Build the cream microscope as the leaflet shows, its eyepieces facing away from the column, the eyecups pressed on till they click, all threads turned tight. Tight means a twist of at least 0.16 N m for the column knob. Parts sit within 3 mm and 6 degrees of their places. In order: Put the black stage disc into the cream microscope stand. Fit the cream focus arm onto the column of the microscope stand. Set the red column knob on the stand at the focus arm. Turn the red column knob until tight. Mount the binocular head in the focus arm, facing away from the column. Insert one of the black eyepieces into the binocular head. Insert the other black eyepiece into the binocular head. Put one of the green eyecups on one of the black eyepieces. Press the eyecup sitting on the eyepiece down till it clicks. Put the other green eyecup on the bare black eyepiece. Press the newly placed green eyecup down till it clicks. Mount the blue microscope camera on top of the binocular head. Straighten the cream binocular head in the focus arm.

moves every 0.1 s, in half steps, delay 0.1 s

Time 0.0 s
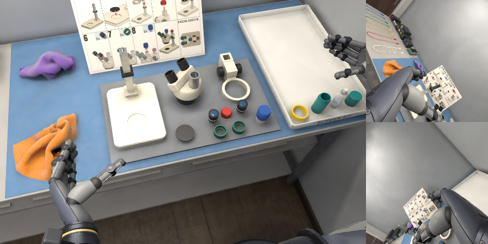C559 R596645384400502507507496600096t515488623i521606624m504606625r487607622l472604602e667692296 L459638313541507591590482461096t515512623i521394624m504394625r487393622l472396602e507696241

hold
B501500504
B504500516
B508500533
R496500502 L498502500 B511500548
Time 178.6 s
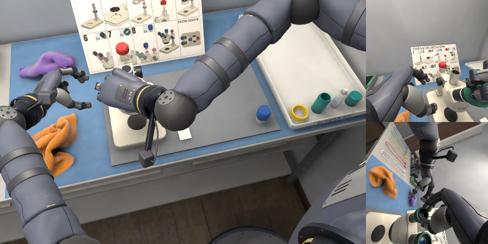C559 R465649354486580559406470517023t515528624i523566625m506566625r490540566l478539559e555595372 L440661367557575534525524406056t515489624i524418626m506417626r490460566l479461560e462632263

R498526520498502496500i501501501e500504500
R497534526499504494500m500501501
R497540532497506492500t501500500i501503501
R496544534t501508499i500499500m500498500r500500499l501500499
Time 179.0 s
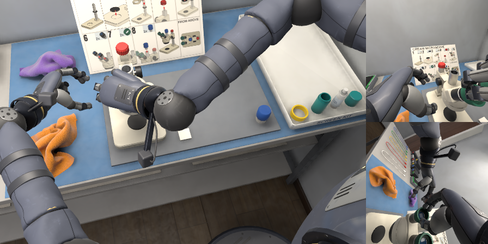C559 R465650355486580559406471517023t514527624i523565624m506566624r490540566l478539560e555595372 L441660366557575534525524406056t515489624i524418626m506417626r490460566l479461560e462632263

Rt502516496i500496500m500495499r500500497l501500497
R503538530t503522493i500494499m500492498 L495508513
R506526523498502496500t503520494m500493498r500500497l501500497
R506516515500502498500t502517495i500494499m500494498r500500497l501501498
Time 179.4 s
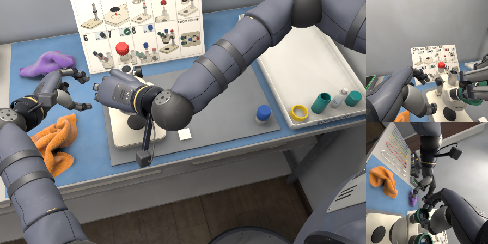C559 R464650355486580558406471518019t514530624i523565624m506563623r490540563l479539557e555595372 L441661366557575534525524406056t515489624i524418626m506417626r490460566l479461560e462632263

R503504508500500498500t502507498i500497500m500501501l501501498 L495504508
R502490496502498500500t498479506i501507502m500508503r500500502l500500504 L498500502
R505488492t497475506m500509503r500499503
Rt498478505m500505502r500499503
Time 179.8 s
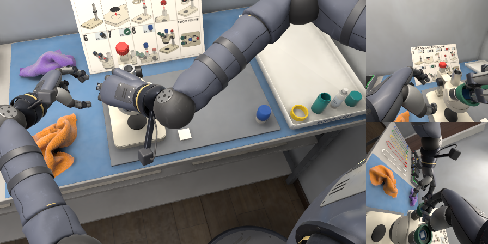C559 R465650356486580559406471517015t516534623i524564624m506564624r490540563l479539557e556595373 L440661368557575533524523406056t515489624i524418626m506417626r490460566l479461560e462632264

Rt499496501r500500502 L500500498
R498502502 L498502500
R500502504r500501501 L500502502
Rt500502500
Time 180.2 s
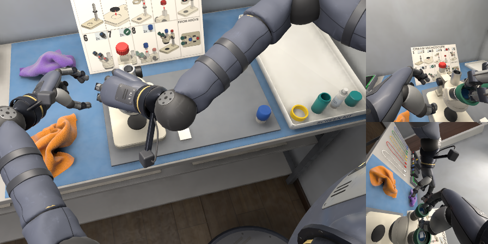C559 R465650355486580559406471517027t515524625i524567625m506567625r490540565l479539560e555595372 L440661367557575534525524406056t515489624i524418626m506417626r490460566l479461560e462632263

Rt500502500
Rt500502499r500500501
R500498498
hold
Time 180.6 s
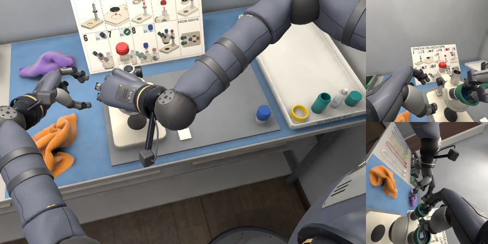C559 R465649355486580559406471517024t515527624i524567625m506567625r490540566l479539560e555595373 L440661367557575534525524406056t515489624i524418626m506417626r490460566l479461560e462632263

R500498498500500502500
hold
hold
Rt500497501i500502501m500502500
Rt500489501i500511501m500511500
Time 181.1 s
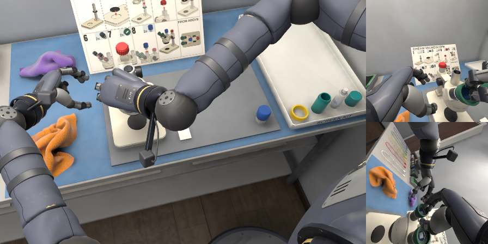C559 R465649355485580559406470517025t515527624i524567625m506567625r490540566l479539560e555595373 L440661367557575534525524406056t515489624i524418626m506417626r490460566l479461560e462632263

Rt500481500i500519500m500519500
R500500498
Rt499485499
R502500500t499490499
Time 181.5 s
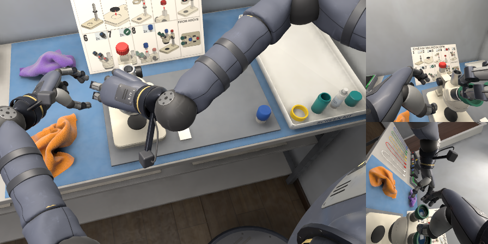C559 R465649354485580559406470517060t516510624i524586625m506585625r490540566l479539560e555595372 L440661367557575534525524406056t515489624i524418626m506417626r490460566l479461560e462632263

Rt499492499
hold
Rt498496500
R502494496t499499500
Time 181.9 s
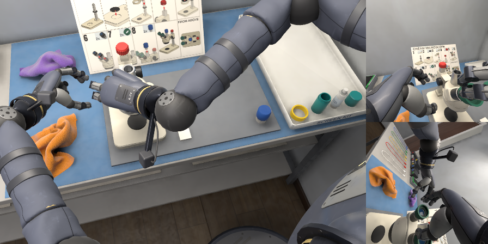C559 R465649354485580559406470517068t516503624i524586625m506586625r490540566l479539560e555595372 L440661367557575534525524406056t515489624i524418626m506417626r490460566l479461560e462632263

R503488492t499501501
R512482485498502502500t499502501
R524480480497506506500t500504501
R546488483497512512500
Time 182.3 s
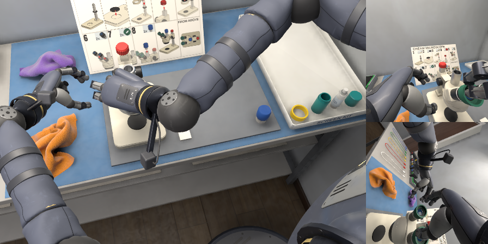C559 R468646352485580558407469519066t515505625i524586625m506586625r490540566l479539560e556594373 L440661367557575534525524406056t515489624i524418626m506417626r490460566l479461560e462632263

R566502487494518519500e522520516
R579516494491522523500e530532519
R587524497491524525500e534542518
R589528499491526525500e535548514
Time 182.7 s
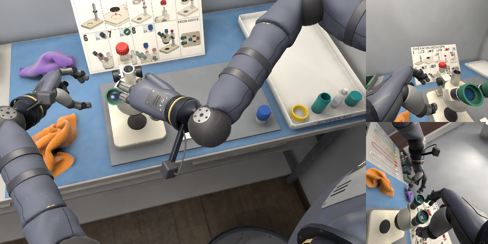C559 R484648350480580556417455535064t515507625i524586625m506586625r490540566l479539560e562601377 L440661367557575534525524406056t515489624i524418626m506417626r490460566l479461560e462632263

R584528501489526525500e535550510
R578528504489526525500e534550506
R569528509491526527500
R561528513491526527500e542562498
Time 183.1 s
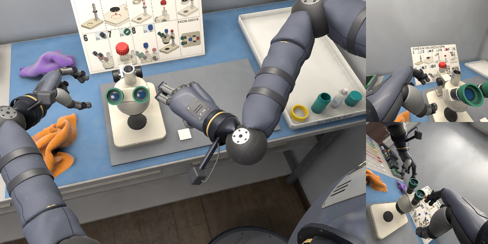C559 R501654350474580554436444552064t515507625i524586625m506586625r490540566l479539560e570611379 L440661367557575534525524406056t515489624i524418626m506417626r490460566l479461560e462632263

R553528516491526525500e561586490
R550528517491526525500e583606479
R552528518491526525500e590604469
R554528520491526527500e586586467
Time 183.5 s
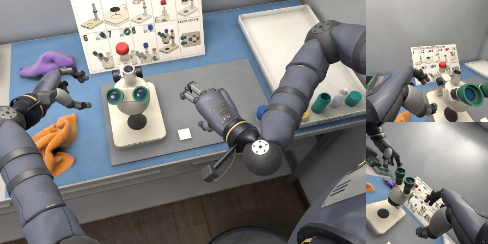C559 R512660354469578554459438567064t515507625i524586625m506586625r490540566l479539560e586632375 L440661367557575534525524406056t515489624i524418626m506417626r490460566l479461560e462632263

R552528520491526527500e578568466
R550528517491526527500e570556465
R548528517491526525500e564546467
R548528517491526525500e562540466
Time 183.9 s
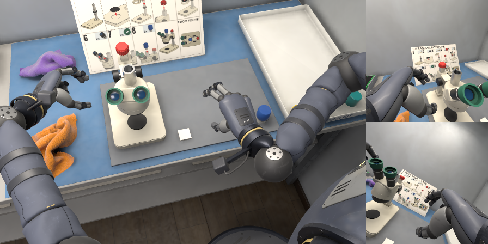C559 R523666358464576555486438577064t515507625i524586625m506586625r490540566l479539560e602644367 L440661367557575534525524406056t515489624i524418626m506417626r490460566l479461560e462632263

R550526517491526527500e565538459
R550526517491526527500e570538451
R550526517491526527500e570534447
R550528517491526527500e566530445
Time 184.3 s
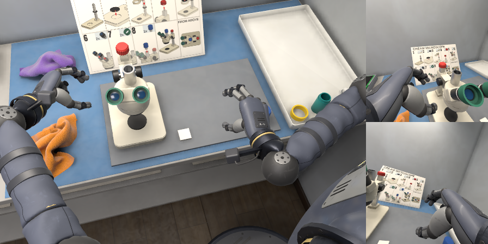C559 R534671362460572557514444581064t515507625i524586625m506586625r490540566l479539560e617652357 L440661367557575534525524406056t515489624i524418626m506417626r490460566l479461560e462632263

R551528515491526527500e565526441
R548528517491524525500e561520438
R548526517491524525500e557516438
R551526515491526527500e551514435
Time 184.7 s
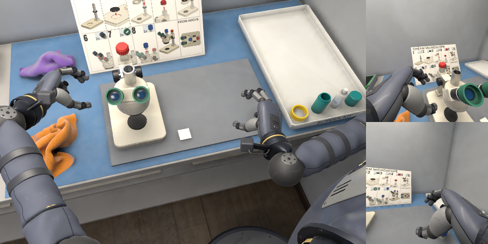C559 R544677366457568560540455580064t515507625i524586625m506586625r490540566l479539560e630657344 L440661367557575534525524406056t515489624i524418626m506417626r490460566l479461560e462632263

R551528515491526527500e547510433
R548528517491526527500e543506432
R548526517491526525500e537504432
R551526515489526525500e534502429
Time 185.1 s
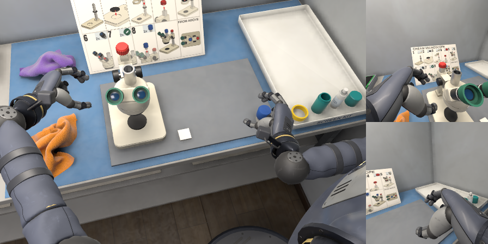C559 R555683369456563564563471572064t515507625i524586625m506586625r490540566l479539560e640658329 L440661367557575534525524406056t515489624i524418626m506417626r490460566l479461560e462632263

R551526515489526527500e530500429
R548526517491526527500e524496444
R548528517491524525500e522494468
R540532518492522521500e516494486
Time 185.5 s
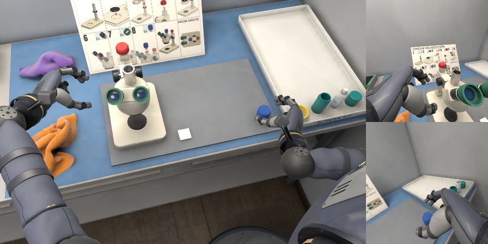C559 R566689373456559568579490560064t515507625i524586625m506586625r490540566l479539560e646658318 L441661367557575534525524406056t515489624i524418626m506417626r490460566l479461560e462632263

R528538519494518517500e505498494
R514536518497512512500
R504528515497506506500
R497516508
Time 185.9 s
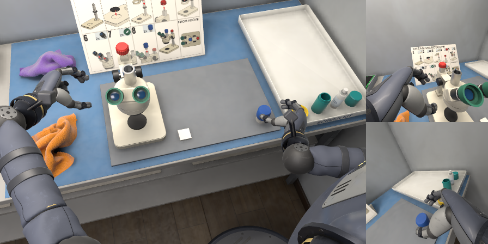C559 R570696377457557570585500552064t515507625i524586625m506586625r490540566l479539560e646658317 L440661367557575534525524406056t515489624i524418626m506417626r490460566l479461560e462632263

hold
R500502500
hold
hold
R498506504
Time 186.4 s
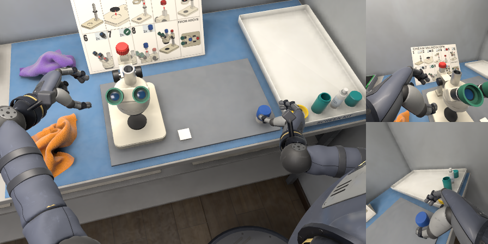C559 R570697377457557570585500552064t515507625i524586625m506586625r490540566l479539560e645658317 L441661367557575534525524406056t515489624i524418626m506417626r490460566l479461560e462632263

R495516508
R491526511
R488534515
R490532515
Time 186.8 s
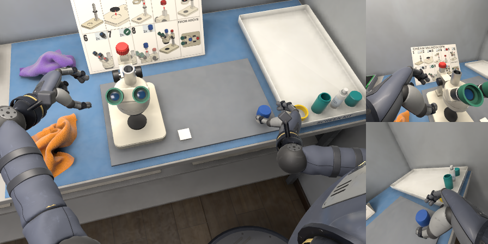C559 R568703380457557570585500552064t515507625i524586625m506586625r490540566l479539560e642659318 L440661367557575534525524406056t515489624i524418626m506417626r490460566l479461560e462632263

R493526513
R495518508
R498510504
hold
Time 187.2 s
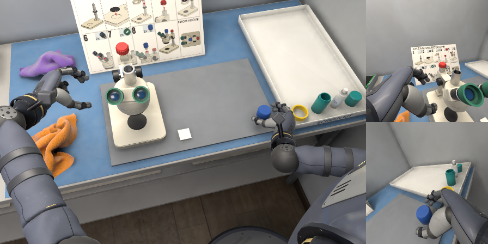C559 R567707382457557570585500552064t515507625i524586625m506586625r490540566l479539560e640660318 L440661367557575534525524406056t515489624i524418626m506417626r490460566l479461560e462632263

R500502500
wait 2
Rt500499500i500498500m500498500
Rt500507500i500489500m500490500
Rt500509499i500488500m500488500
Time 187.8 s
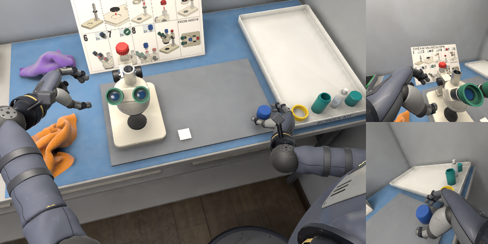C559 R567707382457557570585500552060t515508625i524583625m506583626r490540566l479539560e640660318 L440661367557575534525524406056t515489624i524418626m506417626r490460566l479461560e462632263

Rt500509500i500488500m500488500
Rt500510500i500488500m500487500
Rt500510500i500490500m500494500
Rt500503500i500499500m500498500
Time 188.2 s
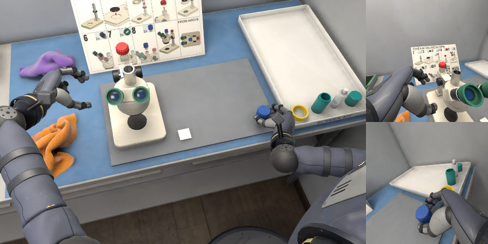C559 R567707382457557570585500552037t515517625i524569626m506570626r490540566l479539560e640660318 L441661367557575534525524406056t515489624i524418626m506417626r490460566l479461560e462632263

R498500500t501507499i499497499m500496498r500500499l500500499
Rt501515497i498493498m500492497r500500497l500500497
Rt502520495i498490497m500489495
Rm499489496r500500497l501500497
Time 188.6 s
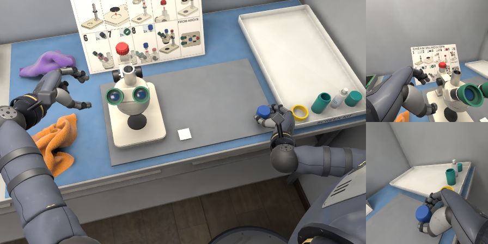C559 R567707382457557570585500552036t515519625i524570625m507570626r490540564l479539557e640660318 L440661367557575534525524406056t515489624i524418626m506417626r490460566l479461560e462632263

R500496500t502521495i499488497m499487496r500500497l501501498
R500492500r500500497l501501498
R498478500r500500497l500500498e507498507
R498464500e509496509
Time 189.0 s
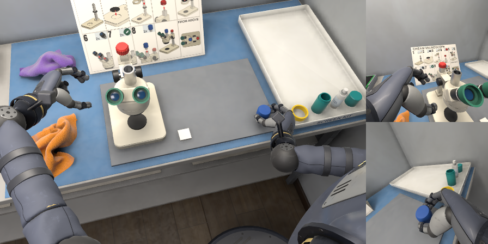C559 R567705382457557570585500552035t515519624i524569625m506570626r490540560l479540555e640660319 L441661367557575534525524406056t515489624i524418626m506417626r490460566l479461560e462632263

R486450499500494500500r500500497l500500498e507496509
R474440499500490500500e503498510
R454434501500484500500e492502519
R433436503500476500500r499501499l500501498
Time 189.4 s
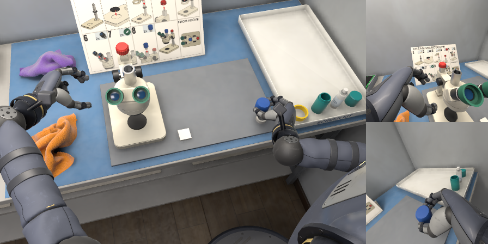C559 R561693382452558566581500559035t515518624i524569625m506569625r491540558l479540553e641659322 L441661367557575534525524406056t515489624i524418626m506417626r490460566l479461560e462632263

R421438504500472500500
R417438503502470500500
R417438501502468500500t501522495r500502499l500501499
R417438501500470500500e461502542
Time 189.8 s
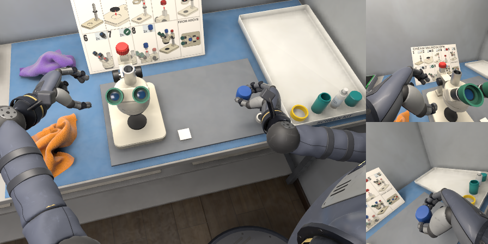C559 R543679382439557554566499575035t515518624i524568625m506569625r490541557l478541551e634661328 L440661367557575534525524406056t515489624i524418626m506417626r490460566l479461560e462632263

R417438503500470500500
R417438503502468500500
R415440503500468500500
R413442503500470500500e445494546
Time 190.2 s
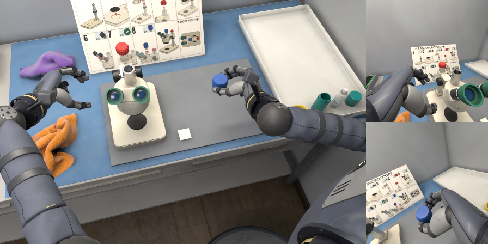C559 R524666382428558539547499588035t515518624i524568625m506569626r490542556l478542551e623661337 L440661368557575534525524406056t515489624i524418626m506417626r490460566l479461560e462632263

R411446503500468502500e444488550
R409450502500466502500e445484548
R409454504500466500500e441482546
R407456504502466500500e439478548
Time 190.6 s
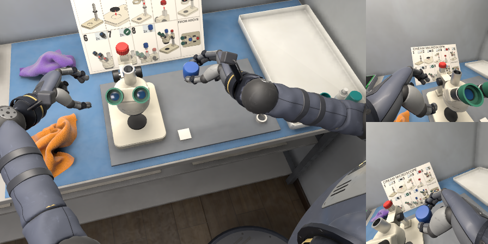C559 R503655382421557520524499597035t515518624i524568625m506569626r490542556l478542551e611658348 L440661367557575534525524406056t515489624i524418626m506417626r490460566l479461560e462632263

R405456504502466500500e439472548
R405454504500466500500e437466546
R407456504500468500500e437462544
R409460504500468500500e439458542
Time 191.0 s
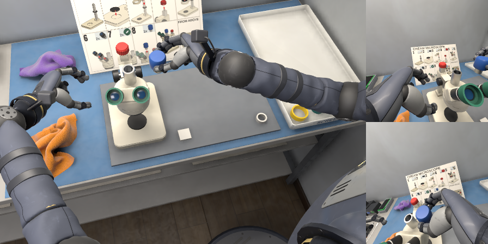C559 R482645383418557501499498600035t515518624i524568625m506569626r490542556l478542551e596650358 L440661367557575534525524406056t515489624i524418626m506417626r490460566l479461560e462632263

R423474504500472500500e450464531
R443492504500480500500e466474520
R466508502500488500500
R486516501
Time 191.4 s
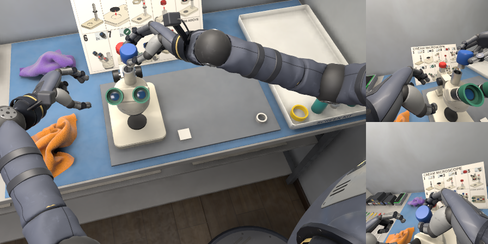C559 R469643383419558488483497599035t515518624i524568625m506569626r490542556l478542551e588644363 L440661367557575534525523406056t515489624i524418626m506417626r490460566l479461560e462632263

R498514500498498500500
hold
hold
hold
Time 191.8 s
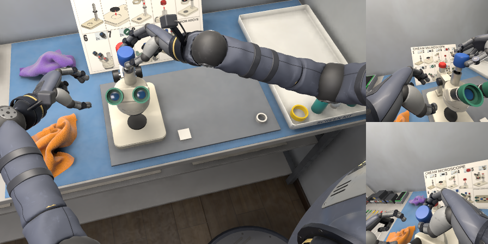C559 R469644383419558486482498598035t515518624i524568625m506569626r490542556l478542551e588645363 L440661367557575534525524406056t515489624i524418626m506417626r490460566l479461560e462632263

R500504500
R500506502498500500500
R498508502496500500500
R498508502496500498500
R498508500
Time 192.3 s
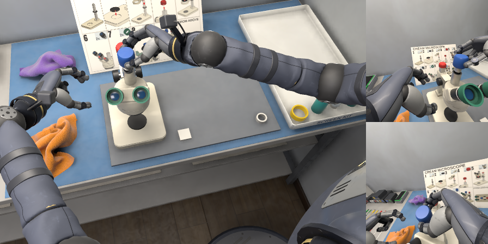C559 R468646383420558485482500598035t515518624i524568625m506569626r490542556l478542551e588645362 L440661367557575534525524406056t515489624i524418626m506417626r490460566l479461560e462632263

R500510500498500500500
R500512500
R500514500
R500516500
